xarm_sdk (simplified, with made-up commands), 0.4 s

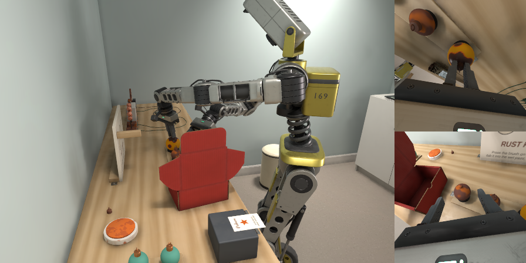R 426 117 122, 41 75 -53, 88 -48 0, 77. L 561 -5 99, -11 -17 -98, 85 -52 0, 16. Base. Camera 98 1122 585, 26 -89 -36, -96 -28 -1
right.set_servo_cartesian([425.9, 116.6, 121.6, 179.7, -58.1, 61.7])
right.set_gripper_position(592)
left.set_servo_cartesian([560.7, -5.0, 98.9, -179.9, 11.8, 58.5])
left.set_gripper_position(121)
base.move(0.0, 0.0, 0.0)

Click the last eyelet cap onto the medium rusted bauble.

right.set_servo_cartesian([425.9, 116.6, 121.4, 179.7, -58.1, 61.7])
left.set_servo_cartesian([561.7, -4.9, 98.9, -179.9, 11.9, 58.5])
left.set_gripper_position(275)
base.move(-0.2, 0.0, 0.0)
